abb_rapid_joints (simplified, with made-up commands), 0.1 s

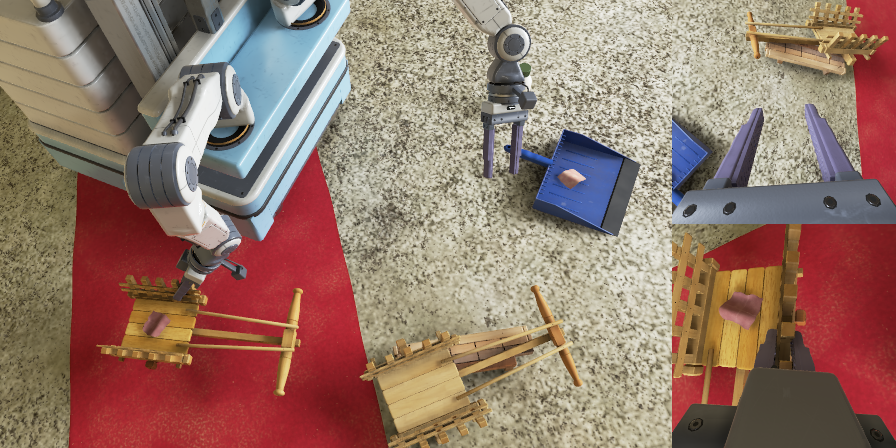R joints 64 58 140 60 -44 51, 268 -488 134, -49 -36 -79, -28 93 -25, 16. L joints -11 48 83 53 40 108, 838 -48 311, 23 -56 -79, -72 -65 25, 48. Torso joints 72. Camera 918 -748 1279, -30 41 -86, 90 43 -11
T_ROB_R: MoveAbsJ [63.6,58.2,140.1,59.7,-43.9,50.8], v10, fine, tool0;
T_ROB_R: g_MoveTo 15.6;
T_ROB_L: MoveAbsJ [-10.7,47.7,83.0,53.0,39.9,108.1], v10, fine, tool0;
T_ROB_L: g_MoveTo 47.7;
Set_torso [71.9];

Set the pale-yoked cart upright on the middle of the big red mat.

T_ROB_R: MoveAbsJ [71.5,66.3,137.0,58.9,-45.0,58.1], v400, fine, tool0;
T_ROB_R: g_MoveTo 0.4;
